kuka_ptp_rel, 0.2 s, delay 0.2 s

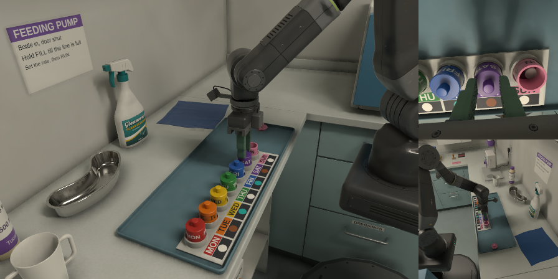R joints -40 30 103 0 47 32, 408 211 941, 0 0 -100, 15 -99 0, 27. Torso joints 471. Camera 72 831 1371, 51 -71 -49, -83 -56 -5

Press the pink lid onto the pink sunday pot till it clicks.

PTP_REL {A1 0.12, A2 -2.21, A3 -0.52, A4 -0.11, A5 2.36, A6 2.95}
